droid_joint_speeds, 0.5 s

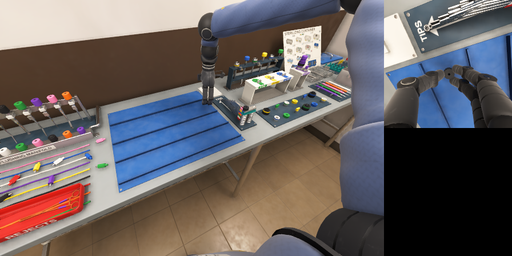R joints 119 36 -126 97 -69 20 -23, 816 -275 50, 0 0 -100, -99 17 0, 13, tips 0 -19 176, 15 18 178, -15 14 178. Torso joints 603. Base. Head -14 44. Camera 136 -26 538, 69 -17 -70, -24 -97 0

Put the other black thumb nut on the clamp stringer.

[0.02, 0.01, 0.01, 0.00, -0.02, 0.01, 0.00, 1.00, 0.000, 0.000, 0.000, 0.000, 0.000, 0.000, 0.000, 0.000, 0.000, 0.000, 0.000, 0.000, 0.000, 0.00, 0.00]
